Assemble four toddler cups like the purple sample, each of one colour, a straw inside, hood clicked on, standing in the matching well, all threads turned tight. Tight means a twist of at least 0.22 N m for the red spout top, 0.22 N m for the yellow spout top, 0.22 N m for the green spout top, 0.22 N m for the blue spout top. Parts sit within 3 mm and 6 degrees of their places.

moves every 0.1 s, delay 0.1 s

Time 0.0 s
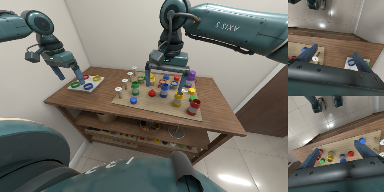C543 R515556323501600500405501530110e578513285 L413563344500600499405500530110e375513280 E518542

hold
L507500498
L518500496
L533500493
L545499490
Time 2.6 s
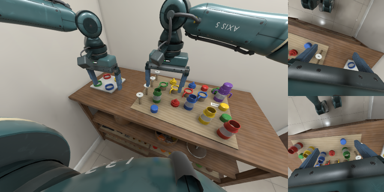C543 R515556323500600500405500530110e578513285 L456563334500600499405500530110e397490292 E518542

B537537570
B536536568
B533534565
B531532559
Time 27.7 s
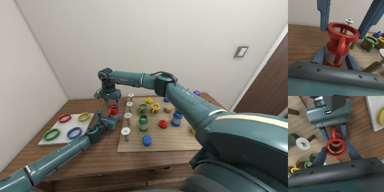C535 R449600365500600500402500520061e518545338 L450617367524530592597500475056e404578253 E465534

R501505500
R501506500
R500506500
R500506500
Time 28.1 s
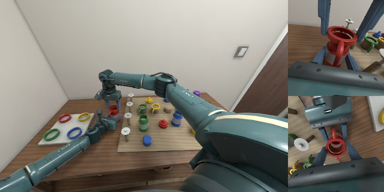C535 R449602365500600500402500520061e519546338 L450617367524530592597500475056e404578253 E465534

R500505500
R500505500
R500505500
R500506500
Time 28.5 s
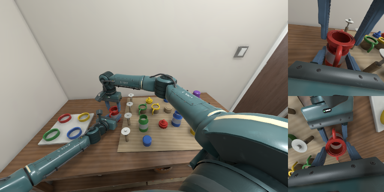C535 R449604365500600500402500520061e518547338 L450617367524530592597500475056e404578253 E465534

R500505500
R500505500
R500506500
R500506500
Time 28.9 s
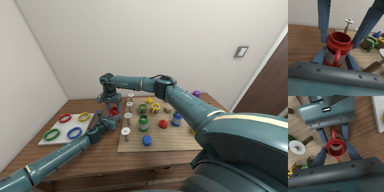C535 R449607365500600500402500520061e518548338 L450617367524530592597500475056e404578253 E465534

R500505500
R500504500
hold
hold
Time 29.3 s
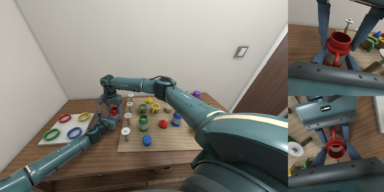C535 R449609365500600500402500520061e518549338 L450617367524530592597500475056e404578253 E465534

R500500500500500500516
hold
hold
R500498500
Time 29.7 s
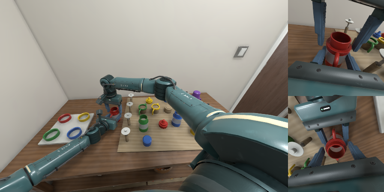C535 R449609365500600500402500520077e518549338 L450617367524530592597500475056e404578253 E465534

R500492501
R501484503
R506474511503501499500
R511468521505503499500
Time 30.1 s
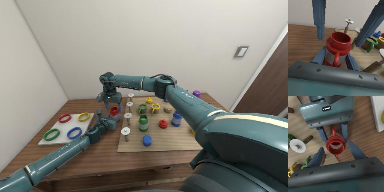C535 R449604366500600501402500520077e519547338 L450617367524530592597500475056e404578253 E465534

R516472531507504498500
R520481538509505497500
R522489541511505497500
R523494543511505497500
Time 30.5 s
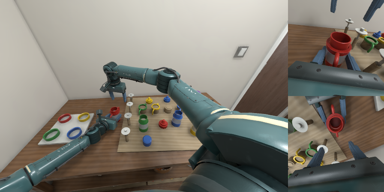C535 R457593381504599513404501526077e521541339 L450617367524530592597500475056e404578253 E465534

R524497544511505497500
R523500543511505497500
R522504540510505496500
R519507535509504497500
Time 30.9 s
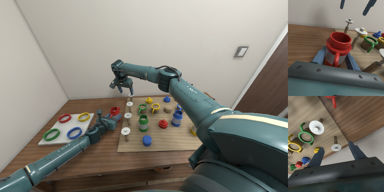C535 R467592399510596528406500534077e522539339 L450617367524530592597500475056e404578253 E465534

R512509523506502498500
R506509512503501499500
R502506504502501499500
R500503501
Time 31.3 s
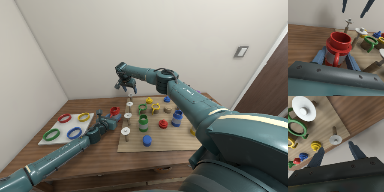C535 R472596408514593534407500537077e519541339 L450617367524530592597500475056e404578253 E465534

hold
hold
R500505500500500500460
R500511500500500500460
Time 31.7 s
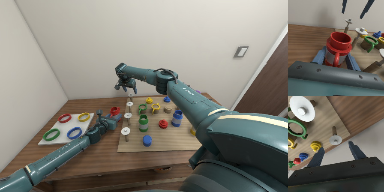C535 R471596408514593535407500537077e519542339 L450617367524530592597500475056e404578253 E465534

R499513500500500500460
R499510500500500501462
R499506500
hold
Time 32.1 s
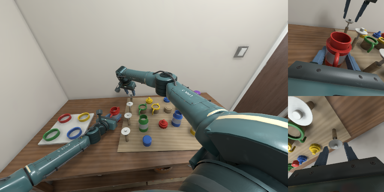C535 R471601408514593535407500537044e519544339 L450617367524530592597500475056e404578253 E465534

R500500500
hold
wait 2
R500500500500500500472
hold
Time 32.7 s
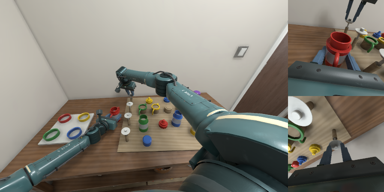C535 R471601408513593535407500537028e519544339 L450617367524530592597500475056e404578253 E465534

hold
hold
hold
hold
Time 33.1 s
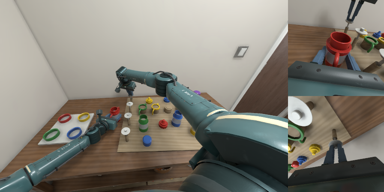C535 R471601408513593535407500537012e519544339 L450617367524530592597500475056e404578253 E465534

R500495500
R500487500500500499500
R500474500
R500460500
R498453496499501500500
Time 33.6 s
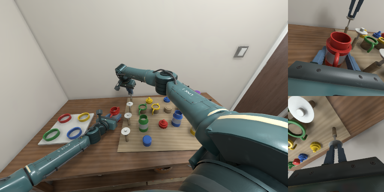C535 R471596408514593535407500537012e519541339 L450617367524530592597500475056e404578253 E465534

R494454488499503500500
R488463478500505500500
R482473467500507500500
R479481460500509500500
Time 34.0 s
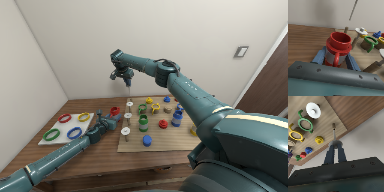C535 R469577403515593534409500541012e518532338 L450617367524530592597500475056e404578253 E465534

R477486457500510500500
R477491456499510500500
R477494456499510500500
R476500456500510500500
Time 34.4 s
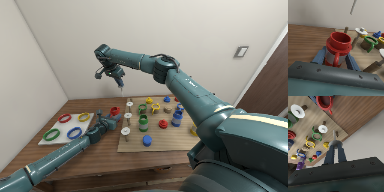C535 R459570385520593531415500553012e516528337 L450617367524530592597500475056e404578253 E465534

R477509458500510499500
R482523466499508500500
R489537479499505500500
R496546491
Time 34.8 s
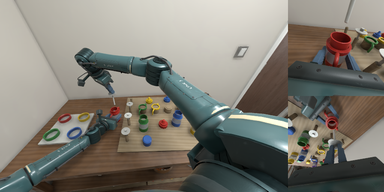C535 R450574368524593528424500565012e509530334 L450617367524530592597500475056e404578253 E465534

R499546498
R500537500
R500525501
R500513500
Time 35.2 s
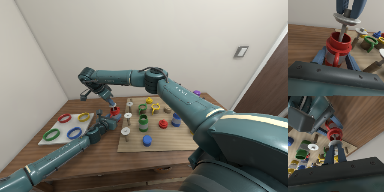C535 R448593365525593527425501566012e508539334 L450617367524530592597500475056e404578253 E465534

R500505500
hold
hold
R502505502
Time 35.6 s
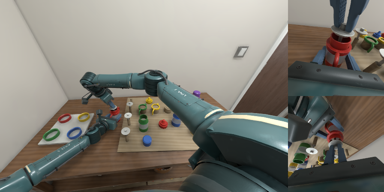C535 R448596365525593527425501566012e508541335 L450617367524530592597500475056e404578253 E465534

R503509503
R502510503
R500508501
R500505500
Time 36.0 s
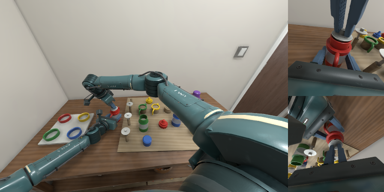C535 R449599366525593527425501566012e508542335 L450617367524530592597500475056e404578253 E465534

hold
hold
R501503501500500500540
R501503501500500500540
R500502500500500500540
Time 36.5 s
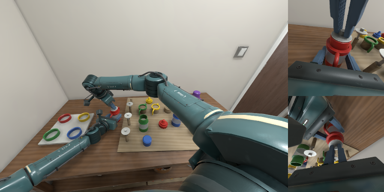C535 R449600366525593528425500566014e508542335 L450617367524530592597500475056e404579253 E465534

R500498499500500500540
R502491499500500501540
R508483499500500501537
R523479496498500502500
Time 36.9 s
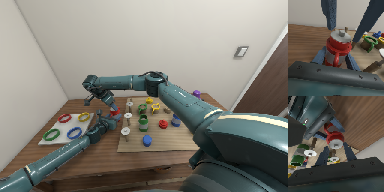C535 R450599366524593528425500566050e509542335 L450617367524530592597500475056e404578253 E465534

R539481493496501504500
R551487492494501505500
R554495491494500505500
R555500490494500505500
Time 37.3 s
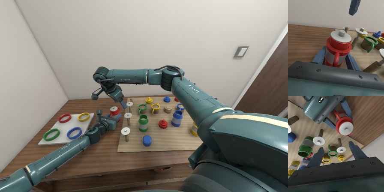C535 R464591363520595523425499566078e528538341 L450617367524530592597500475056e404578253 E465534

R555503490494500505500
R555506490494500504500
R554508490493501504500
R554509491493501505500
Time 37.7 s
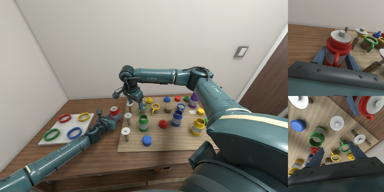C535 R488592359512598515425499566078e555540340 L450617367524530592597500475056e404578253 E465534

R554511491494500505500
R553514491495500504500
R550518491495500504500
R543524492495500504500
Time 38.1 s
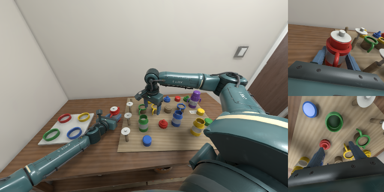C535 R511597355505600506425499567078e581542330 L450617367524530592597500475056e404578253 E465534

R536528494496500503500
R522524496497500501500
R509518498
R502510500
